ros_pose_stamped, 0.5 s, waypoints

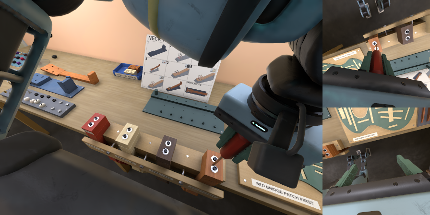R 291 -365 302, 0 0 -100, 0 -100 0, 110. L 324 -71 218, 0 1 -100, 54 84 1, 26. Base. Head 20 48. Camera 189 27 447, 63 23 -74, 34 -94 0
right_pose: {position: {x: 0.2915, y: -0.3652, z: 0.3018}, orientation: {x: 1.000, y: 0.000, z: 0.001, w: 0.000}}
right_gripper: {position: 0.1100}
left_pose: {position: {x: 0.3243, y: -0.0710, z: 0.2179}, orientation: {x: -0.282, y: -0.959, z: -0.004, w: 0.003}}
left_gripper: {position: 0.0262}
base: {forward: 0.0000, left: 0.0000, turn_left: 0.000}
head: {pan: 0.350, tilt: 0.839}

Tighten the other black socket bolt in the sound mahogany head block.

right_pose: {position: {x: 0.2911, y: -0.3652, z: 0.3023}, orientation: {x: 1.000, y: 0.000, z: 0.001, w: 0.000}}
left_pose: {position: {x: 0.3243, y: -0.0708, z: 0.2129}, orientation: {x: -0.155, y: -0.988, z: -0.005, w: 0.003}}
left_gripper: {position: 0.0000}
base: {forward: 0.0000, left: -0.0002, turn_left: 0.000}
head: {pan: 0.349, tilt: 0.839}
